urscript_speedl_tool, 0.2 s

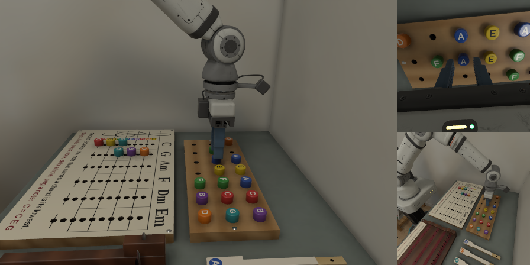R 46 272 589, -1 100 0, 7 0 -100, 34. Camera 305, 1 37 93, 100 -2 0

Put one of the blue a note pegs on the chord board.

speedl(in_tool([0.002, 0.001, 0.052, 0.00, 0.00, 0.00]), a=5)
rq_move(177)
